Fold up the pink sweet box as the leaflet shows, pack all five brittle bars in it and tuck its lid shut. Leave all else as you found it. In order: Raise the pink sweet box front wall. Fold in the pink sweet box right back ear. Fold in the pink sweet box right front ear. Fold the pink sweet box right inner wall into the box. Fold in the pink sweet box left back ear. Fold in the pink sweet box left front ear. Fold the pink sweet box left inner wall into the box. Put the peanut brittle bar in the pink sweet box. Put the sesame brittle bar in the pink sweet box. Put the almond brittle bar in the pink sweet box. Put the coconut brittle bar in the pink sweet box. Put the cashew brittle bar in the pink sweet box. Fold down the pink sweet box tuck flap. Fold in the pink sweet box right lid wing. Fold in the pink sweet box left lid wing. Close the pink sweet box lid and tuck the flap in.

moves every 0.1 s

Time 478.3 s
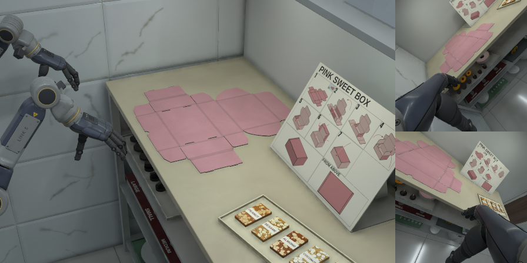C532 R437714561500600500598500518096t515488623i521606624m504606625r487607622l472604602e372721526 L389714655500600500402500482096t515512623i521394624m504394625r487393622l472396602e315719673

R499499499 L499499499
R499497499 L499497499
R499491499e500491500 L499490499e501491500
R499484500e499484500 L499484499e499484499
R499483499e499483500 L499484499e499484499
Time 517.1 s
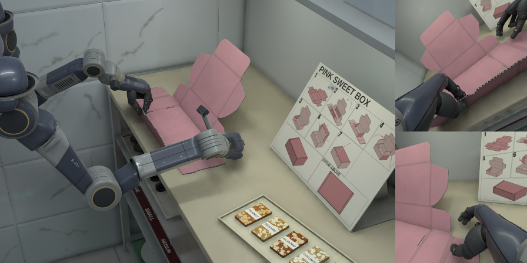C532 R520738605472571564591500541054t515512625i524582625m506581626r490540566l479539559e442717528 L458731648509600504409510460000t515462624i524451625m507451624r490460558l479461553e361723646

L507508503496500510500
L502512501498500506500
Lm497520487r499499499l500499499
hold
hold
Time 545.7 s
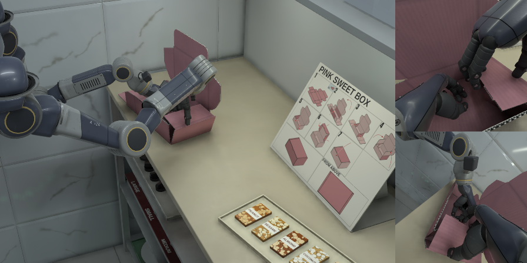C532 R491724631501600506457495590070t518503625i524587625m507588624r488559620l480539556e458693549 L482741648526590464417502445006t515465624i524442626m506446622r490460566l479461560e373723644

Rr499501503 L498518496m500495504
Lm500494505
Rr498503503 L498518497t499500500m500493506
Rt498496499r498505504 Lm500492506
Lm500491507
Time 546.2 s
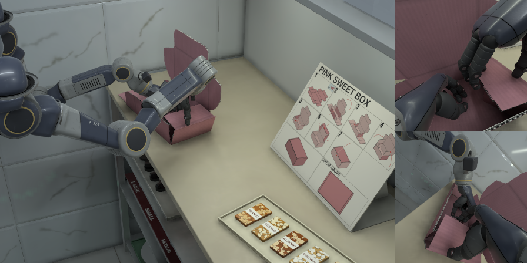C532 R490724631501600507457495590070t518503625i524587625m507588624r487558621l480539556e458693549 L483741648526590464416503445006t515465624i524442626m506446622r490460566l479461560e373722644

Lm500490507
Lm500489508
Lm500487508
Lm500486508
R501495499497502496500 L497518496m500485509
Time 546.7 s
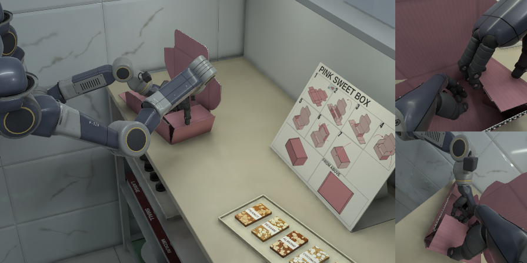C532 R491724631502600507457495590069t518504625i524587625m507588624r487559622l480539556e458693548 L483741648527590465417503445007t515465624i524442626m506446622r490460566l479461560e373723644

R501493498499503494500 Lm500484509
R501491498500504492500 Lt499498500m501483509
R501490497500505492500r502502498e501505490 Lm501481510
R501490496501505491500t497493499r503503498
R501490497503505490500m499498501r503501497 Lt498498500m500480510
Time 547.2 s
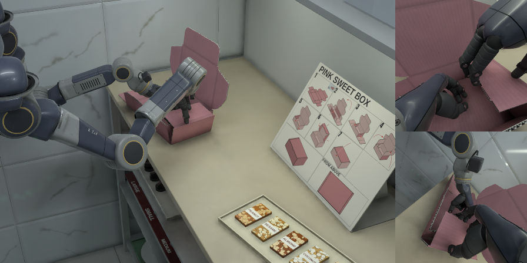C532 R491722630515598512464494593065t520509625i524588625m508589624r489564622l480539556e456700543 L483740648527590464417503445006t515465625i524442626m506447623r490460566l479461560e373723644

R501490497503505490500m499496501r500499499 Lm500479510
R501490498503505491500i499498500m498494501r499498500 Lm500478510
R502490498499502496500i499497500m498493500 Lm500477510
R503491498494497503500 Lt498499499
R503492499491495508500 Lm500476510
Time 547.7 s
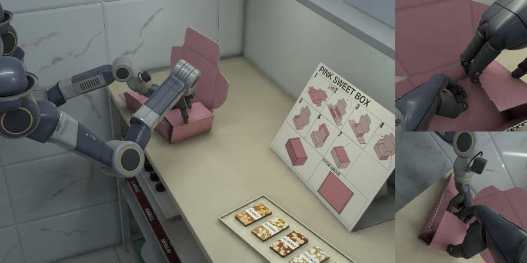C532 R492721630519597515465492593066t520506625i523587625m505586625r488562621l480539556e455703540 L483740648527590465417503445006t514463624i524442626m506444624r490460566l479461560e373723644

R503492499490494509500i500499500m502500499 Lm500475510
R500500500490493510500i500501500m503504499r500499500 Lt501501500m500477508
R500503501491494510500t500499500m501504500r499499501 Lm500477508
R500503501494497507500i500501500r499500502
Rr498502503 Lm500477508
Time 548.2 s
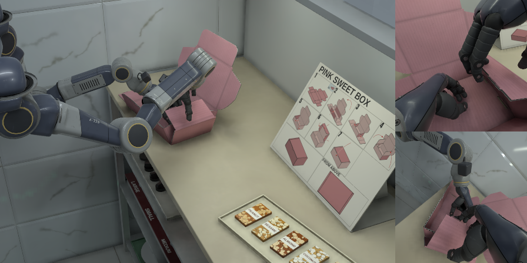C532 R491719629503600503457498590072t517500624i523587625m507588625r487559622l480539556e460691548 L482740648527590465417504445007t515464624i524442626m506443624r490460566l479461560e373723644

Rr499504503
Rr499506502
R501501501500500500500r501507500 L501501501500500500500
Rr502506499
Rr502504498
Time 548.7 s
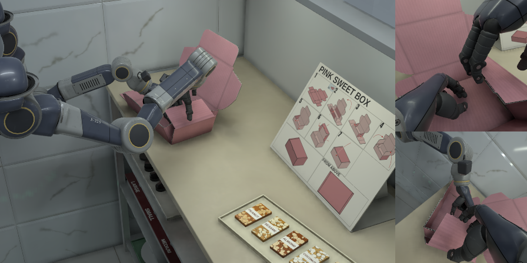C532 R492719630503600503457499590072t517500624i523587625m507588625r488565622l480539556e460691548 L483739648528590466417505445012t515464624i524442626m507433629r490460566l479461560e373723644

Rr501500497 Lm500490503
R499500499r500497498 Lm500492502
Rr499493500 Lm500494502
Rr498491501 Lm500497501
Rr498491501 Lm500499500
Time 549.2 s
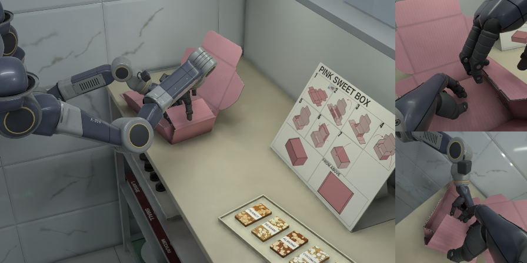C532 R492719630503600503457499590072t517500624i523587625m507588625r487556620l480539556e460691548 L483739648528589466417505445012t515464624i524442626m507432629r490460566l479461560e373723644

Rr499494501 Lm499500500
Rr500502503 Lm499502500
Rr501511503 Lm499503499
R500498497t498503500i500504500m499503500r503489480l499500503 L499502499t500507500i500494500m499498499
R504490492r503483447 L500493499500500500500t500513500i500487500m499491498
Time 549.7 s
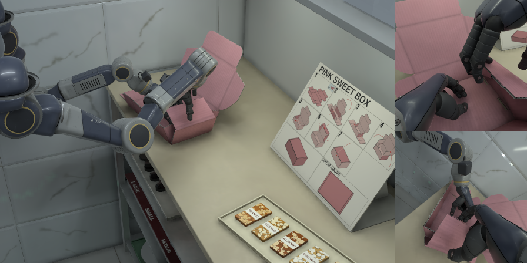C532 R492718629503600503457499590073t516502624i523589625m506590625r488546609l479539558e460691548 L483739648528590465417505445018t515468624i524438626m506432627r490460566l479461560e373723644

R507482486500501501500r502490444 L499483501502499498500t500512500m499490498
R509478482501503502500r500500471l500500501 L495474504506499497500m500496498
R509477479502506504500 L491472505509499498500m500502499
R510477476503508506500r500499501 L488472506511498500500m501504500
R510481476504510507500 L486473506511498501500
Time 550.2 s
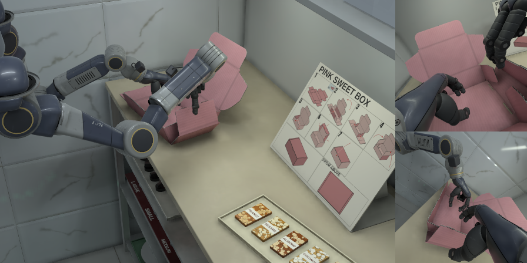C532 R497706619497600507467492594073t515503624i523591625m506591625r490540566l479539559e463690543 L479726652531593479418515444034t515477624i524429626m506428626r490460566l479461560e373722645

R509490477505513509500 L486475504510499501500
R508498477505514510500 L487479502509499501500e501496508
R508501476505515510500 L487480501509499501500
R507501477505515510500 L487480500509499500500
R506501478505515510500 L487480500509499500500
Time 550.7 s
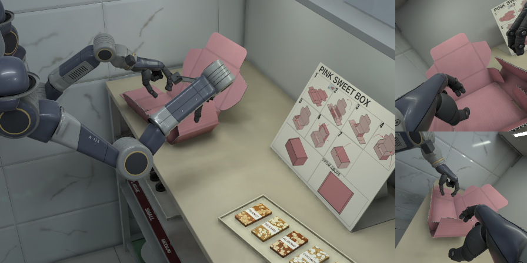C532 R502705607482596520496479598073t515503624i523591625m506591625r490540566l479539559e461698533 L473714654531595497419524446034t515478624i524429626m507429626r490460566l479461560e374721648

R506502479505515510500 L486483499508499501500
R506505481505514510500 L482491494508499501500
R505509483506514510500 L478498490507500501500
R504511483506515510500 L475502488507500501500
R503512484505515510500 L474503488507499500500
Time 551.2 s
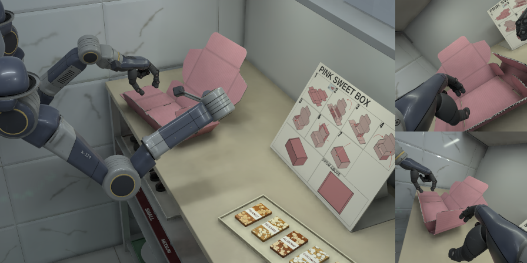C532 R505709598472589537529471591073t515503624i523591625m506591625r490540566l479539559e454708527 L461711650530595511420531449034t515478624i524429626m507429626r490460566l479461560e369724643

R504512485505515510500 L474504487507499500500e480511472
R503510488505513509500 L478503488506499501500e483508474
R501506493502507505500 L488501493504499501500e491504484
L496501498e498501496
hold
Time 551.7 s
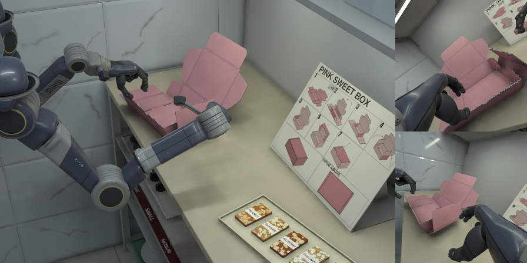C532 R506713594469584545545471584073t515503624i523591625m506591625r490540566l479539559e448713524 L454713647529594518420534450034t515478624i524429626m507429626r490460566l479461560e362728631

hold
L499499500
hold
R498499499
hold
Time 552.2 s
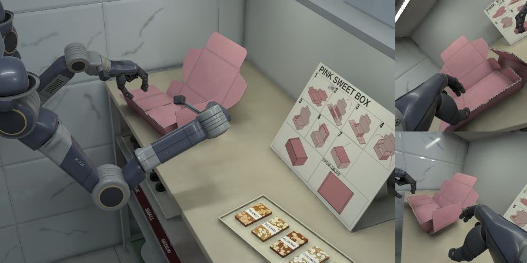C532 R506713594469584545545471585073t515503624i523591625m506591625r490540566l479539559e448713524 L454712647529594518420534450034t515478624i524429626m507429626r490460566l479461560e362728632

R499499499
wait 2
R499499500 L501519501t500499500i500502500m500502500
L504538503t500496500i500506500m500506500
L505543503t500496500
L505539503t500496500i500506500m500506500
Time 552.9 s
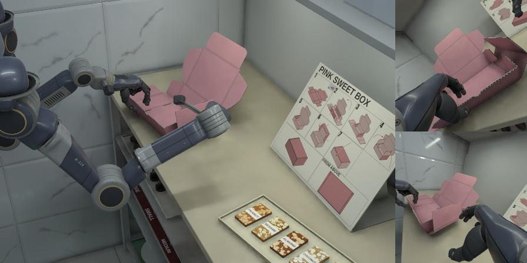C532 R506712594469584545545471585073t515503624i523591625m506591625r490540566l479539559e448713524 L456727648529594518420534450025t515474624i524434626m507434626r490460566l479461560e356729614

L503524502t500496500i500506500m500506500
L501508501t500496500i500506500m500506500
Lt500496500i500506499m500506499
Lt500496500i500506499m500506499
L498499499499500500500t500496500i500505500m500506500
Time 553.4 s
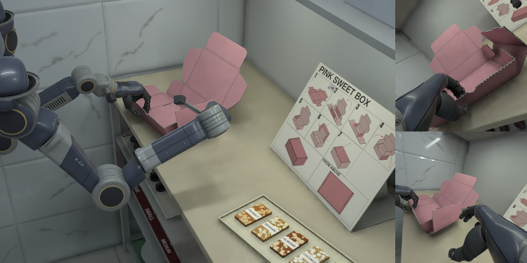C532 R506712594469584545545471585073t515503624i523591625m506591625r490540566l479539559e448713524 L457732649529594518420534450010t515468624i524444625m507444625r490460566l479461560e355729607

Lt500496500i500504500m500505500
Lt500496500i500505500m500505500
L499500500t500495500i500504500
Lt500495500
Lt501492498i499504499m499504498r500500499l500500499
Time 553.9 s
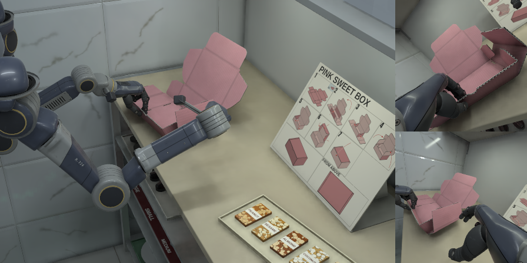C532 R506712594469584545545471585073t515503624i523591625m506591625r490540566l479539559e448713524 L457731649529594517420534450000t515464625i524448626m507448626r490460566l479461560e355729607

Lt503476489i497512494m498512493r500500497l500500498
Lt505462478i494519490m498519488l501500497
Lt506458474i493521488m499521486r500500497
Lr500500497l501499497
Lr500500497
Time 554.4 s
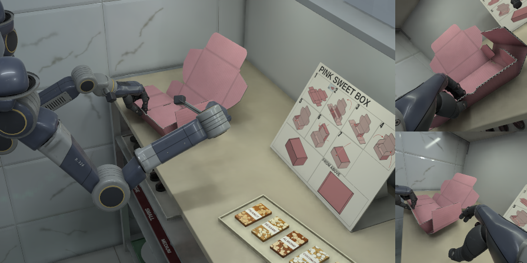C532 R506712594469584545545471585073t515503624i523591625m506591625r490540566l479539559e448713524 L457731649529594517420534450000t515461624i524450625m506450625r490460562l479460556e355729607

Lr500500497l500500498
L499499500r500500497l500500498
hold
Lr500499497l500499498
hold
hold
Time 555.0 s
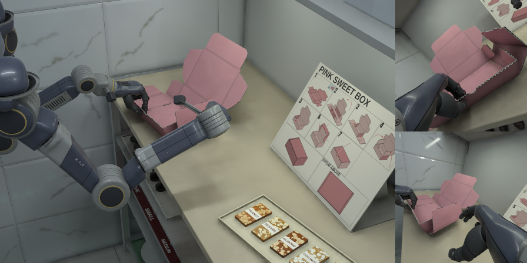C532 R506712594469584545545471585073t515503624i523591625m506591625r490540566l479539559e448713524 L457731649529594517420534450000t515461624i524450625m506450625r490459557l479459552e355729607

R491498493501502498500 L502498499497504505500i493521488r499499499l500499498
R483497486502504495500 L506498498495508511500
R481498484502504494500 L506498498494509513500
R481498485502504495500 L506498498493509513500i493522488r500498499
R482499486502503496500 L507498497494509512500
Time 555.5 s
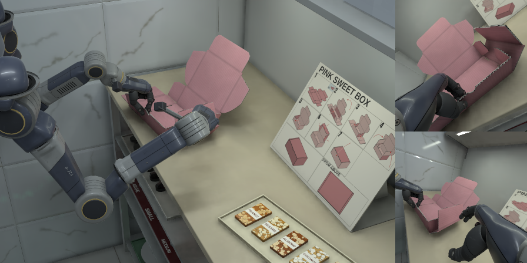C532 R498712587479584550548464580073t515503624i523591625m506591625r490540566l479539559e438720521 L460731647511599505409512460000t516461624i524449625m506451624r490457556l478458551e363726636

R484500489501503496500 L506498497495508511500
R488504500 L504499499496505509500
R492509510 L503500500497502506500
R493510515 L502501501498500504500i493523487m498518488
R494509513 L502502501498500504500
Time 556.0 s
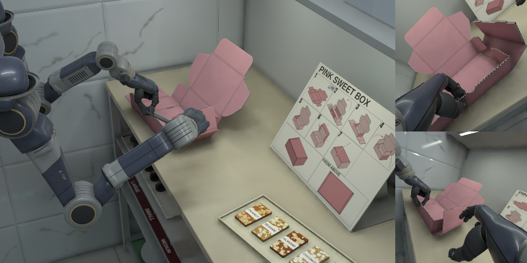C532 R493715590483585550548463579073t515503624i523591625m506591625r490540566l479539559e431724520 L462731647498600499406498465000t516461624i524449625m506451624r490457556l478458550e372721649

R496505507 L501506500499500504500e506495508
L501511500499500504500
L500511500
Li494521488m498519487
hold
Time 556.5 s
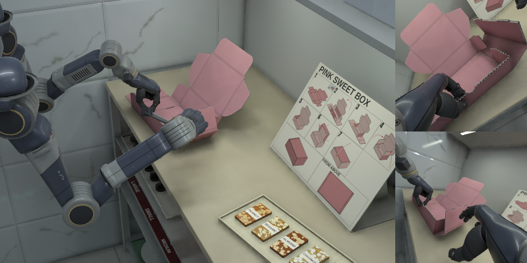C532 R492716591483585550548463579073t515503624i523591625m506591625r490540566l479539559e430724521 L463731647495600497407495465000t516462624i523450625m506451624r490457556l478458550e375719651

hold
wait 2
R501500501
hold
R501500501
hold
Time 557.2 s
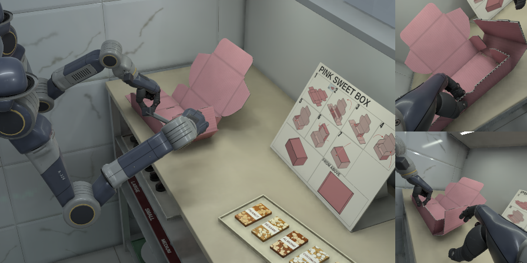C532 R493716591483585550548463579073t515503624i523591625m506591625r490540566l479539559e430724521 L463731647495600497407495465000t516462624i523449625m506451624r490457556l478458550e375719652

hold
hold
R503504513501502496500
R506508525501503492500
R507510530501503491500
R507510528502502491500
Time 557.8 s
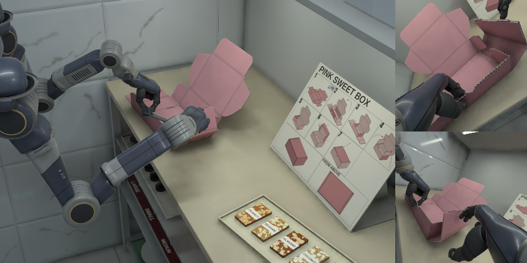C532 R495719600492585552547457577073t515503624i523591625m506591625r490540566l479539559e429724523 L463731647495600497407495465000t516462624i523449625m506451624r490457556l478458550e375719652

R503507522503497490500
R498505517505491489500
R497504515506488489500
R496503515505490489500
R494503515504497490500
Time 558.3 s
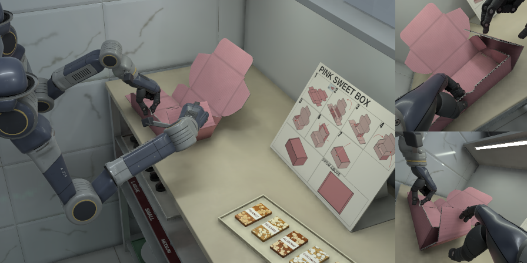C532 R496722610501581559526443578073t515503624i523591625m506591625r490540566l479539559e429724524 L463731647495600497407494465000t516462624i523449625m506451624r490457556l478458550e375719652

R491504514503505492500
R489504514503511494500
R488503514502512495500i501499500
R491501514499504498500i501499501
R495500513495495501500
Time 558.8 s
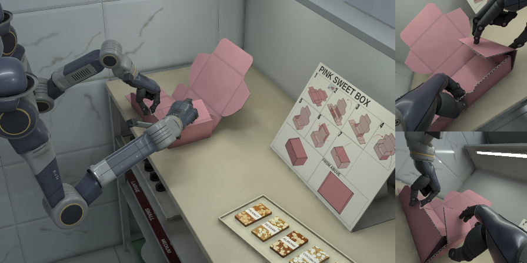C532 R491723617516578560529438573073t515503624i524591625m506591625r490540566l479539559e421727524 L462731647495600497407495465000t516462624i523449625m506451624r490457556l478458550e375719652

R497501513493491502500
R496501512493491502500
R497500507495494502500
R499500502498498501500
hold
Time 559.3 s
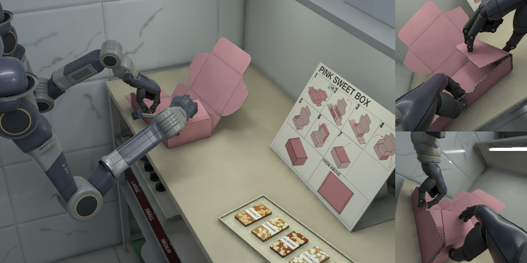C532 R489723622507584554522446581073t515503624i524591626m506591625r490540566l479539559e428724527 L463731647495600497407494465000t516462624i523449625m506451624r490457556l478458550e375719652

Ri500500499
hold
hold
R500501501
hold
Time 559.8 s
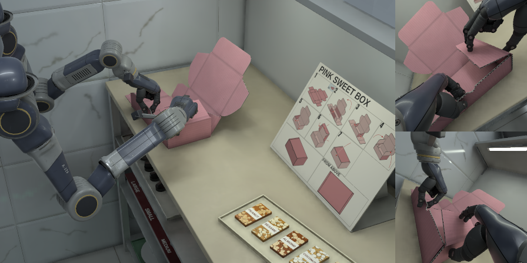C532 R489724622507584554522446581073t515503624i524591625m506591625r490540566l479539559e428724527 L463731647495600497407494465000t516462624i523449625m506451624r490457556l478458550e375719652

hold
hold
R502502503497501501500
R504503506493502502500
R505503507492502502500i500499501
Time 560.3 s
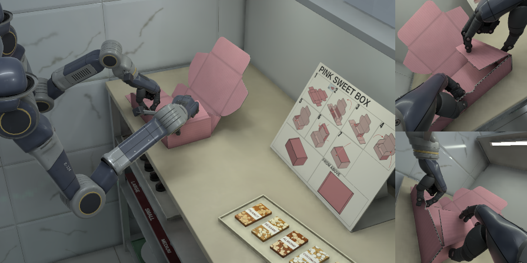C532 R491724623507587549524451584073t515503624i524591625m506591625r490540566l479539559e430723528 L463731647495600497407495465000t516462624i523449625m506451624r490457556l478458550e375719652

R505503506492502502500i499498501
hold
R501505502
hold
hold
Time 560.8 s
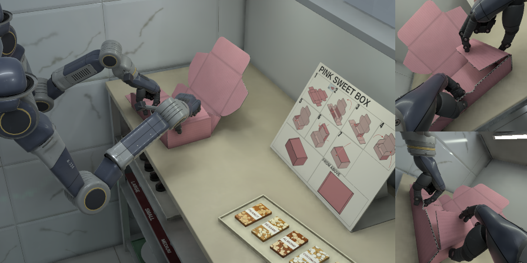C532 R492724624506589545526455586073t515503624i524592625m506591625r490540566l479539559e433721530 L463731647495600497407495465000t516461624i523449625m506451624r490457556l478458550e375719652

Ri499497500 L499505500t504467483i496517492m499515491
L499496500500500500500t501488496i499506498m500505497
Ri498496500 L499481500t500501500i501500500m500499500
L500466501500500499500t500502500i501499500m500498500
Ri499494501 L504461506t500503499i500497499m500498499
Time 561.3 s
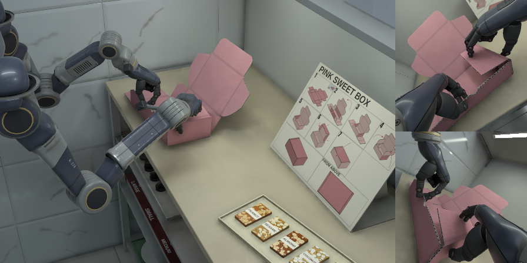C532 R492724624506589545526455586074t515503624i523592625m506592625r490540566l479539559e434722530 L463722648496600497407495465001t516464624i524447625m506449624r490457556l478458550e378716655

Ri499493501m501498501 L509465514501499498500t500503499i500496499m500497499
L518473524501498497500t500511500i500487500m500486500r500502504l500502504e516479519
L524479532501497497500t499518501i500480501m500478502r500501503l500501503
L526480535502497496500t499519501i500478501m500476502r500502506l501502505
Ri500495500m500498500 L526480535502497496500t500512500r500501504
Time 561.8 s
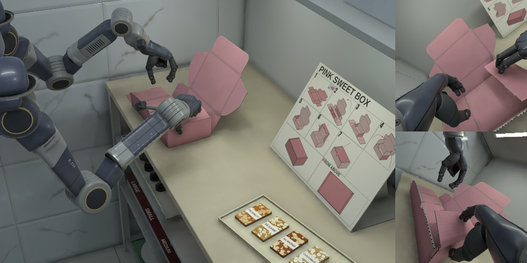C532 R492725624506589544526456586073t515503624i523590625m507591625r490540566l479539559e433722530 L475708664501600499408501461045t515484624i524424626m506424626r490459561l478460555e388705664

L525480535502497496500r500500504l500500502
L526480535503497496500t500502500r500500502l500500502
Ri501496501 L526480535503497496500r500500502
L526480535502497495500r500500502l500500502e513477509
L526481535502497495500r500500502l500500502e513476508
